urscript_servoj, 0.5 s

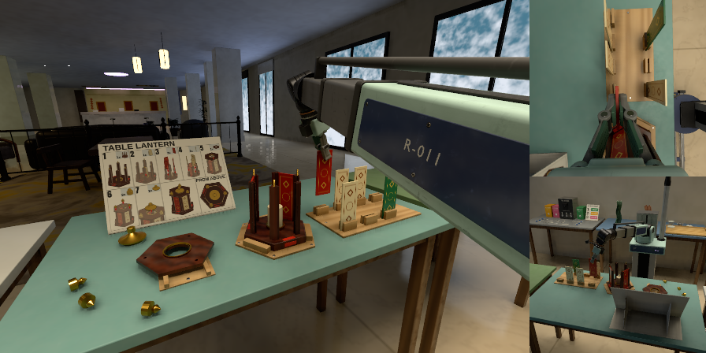R joints 17 101 127 127 -23 -93 70, 720 -303 223, 1 -42 -91, -100 -1 0, 3. Torso joints 663. Camera 102 209 365, 87 -42 -26, -43 -90 -2
servoj([0.3010, 1.7636, 0.127, 0.127, -0.4100, -1.6176, 1.2156])
rq_move(247)
set_torso([0.663])

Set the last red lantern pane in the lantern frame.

servoj([0.2091, 1.9295, 0.101, 0.100, -0.4365, -1.8076, 1.2282])
rq_move(255)
